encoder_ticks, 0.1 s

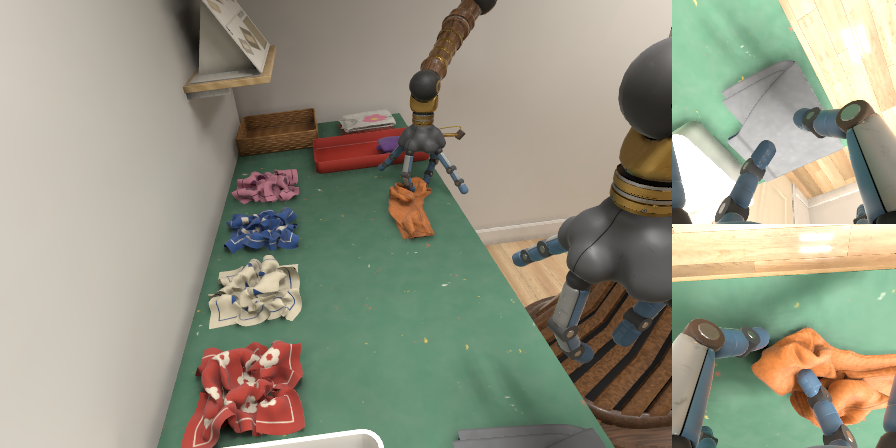R joints 69 66 -125 110 51 -64 14, 517 -287 22, 7 7 -99, 73 67 10, 50, tips 0 -35 179, 146 0 158, 0 35 179, -144 0 159. L joints 94 65 -92 113 66 -97 33, 502 555 238, 0 0 -100, -97 -24 0, 35, tips 0 27 179, 146 0 157, 0 -27 179, -146 0 158. Torso joints 478. Base. Camera 788 893 644, -1 -85 -52, -99 7 -10
2836,2798,626,3305,2632,1320,2204,50,0,-35,179,146,0,158,0,35,179,-144,0,159,3113,2790,996,3334,2800,942,2418,35,0,27,179,146,0,157,0,-27,179,-146,0,158,478,0,0,2048

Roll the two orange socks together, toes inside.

2839,2796,626,3306,2628,1323,2207,48,0,-32,179,146,0,158,0,33,179,-146,0,158,3113,2790,996,3334,2800,942,2418,35,0,27,179,146,0,158,0,-27,179,-146,0,158,478,0,0,2048
